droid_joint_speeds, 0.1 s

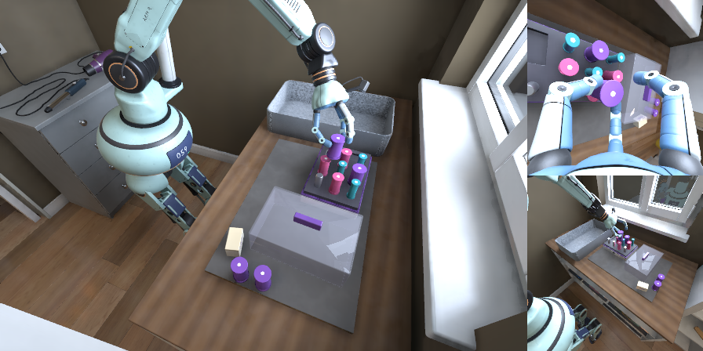R joints -15 27 97 118 -41 -15, 604 15 204, 47 -45 -76, -34 -89 31, 47, tips 0 -29 147, 33 19 147, -24 15 146. Torso joints 268. Base. Camera 613 -547 638, -26 62 -74, 93 37 -1

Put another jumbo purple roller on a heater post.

[-0.31, 0.01, 0.05, -0.04, -0.10, 0.18, 0.77, 0.000, 0.000, 0.000, 0.000, 0.000, 0.000, 0.000, 0.000, 0.000, 0.000, 0.000, 0.000, 0.00]
